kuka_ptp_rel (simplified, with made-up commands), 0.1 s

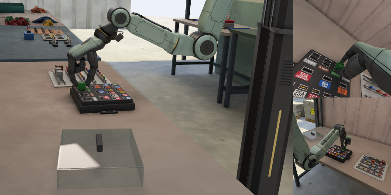R joints -17 10 103 -2 -75 3, 618 179 921, 2 0 -100, 97 24 2, 10, tips 20 36 148, 21 75 150, 8 54 76, -14 52 67. Torso joints 726. Base. Camera 415 1462 1269, -2 -96 -29, -100 1 6

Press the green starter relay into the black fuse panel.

PTP_REL {A1 0.04, A2 -0.05, A3 -0.60, A4 0.02, A5 0.61, A6 -0.01}
GRIP(0.0)
